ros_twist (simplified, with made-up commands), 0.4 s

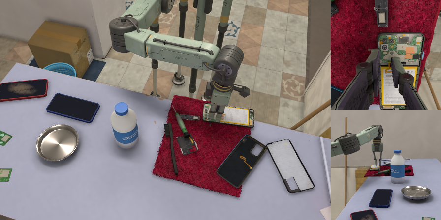R 494 484 54, 0 0 -100, -86 -51 0, 16. Camera 1045 717 886, -44 -36 -82, -64 76 1

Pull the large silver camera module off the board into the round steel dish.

twist: {linear: {x: 0.005, y: -0.004, z: -0.010}, angular: {x: 0.00, y: 0.00, z: 0.00}}
gripper: {position: 0.016}
